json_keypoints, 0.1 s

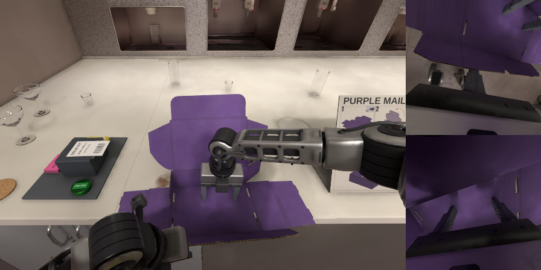R 456 -57 15, 0 0 -100, -4 -100 0, 80. L 287 48 53, 26 -30 -92, 8 -94 33, 0. Base. Head -1 38. Camera 123 -1 510, 79 -1 -62, -2 -100 0
{"right": {"points": [455.7, -56.7, 134.8, 458.1, -6.5, 14.8, 453.9, -106.8, 14.7]}, "left": {"points": [255.5, 84.6, 163.1, 288.0, 38.8, 56.6, 286.5, 57.5, 49.9]}, "base": [0.0, 0.0, 0.000], "head": [-0.016, 0.667]}

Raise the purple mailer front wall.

{"right": {"points": [455.6, -57.9, 118.8, 456.9, -7.0, -0.8, 453.4, -107.0, -1.5]}, "left": {"points": [277.4, 70.5, 177.5, 317.3, 35.5, 69.4, 315.9, 55.0, 64.5]}}
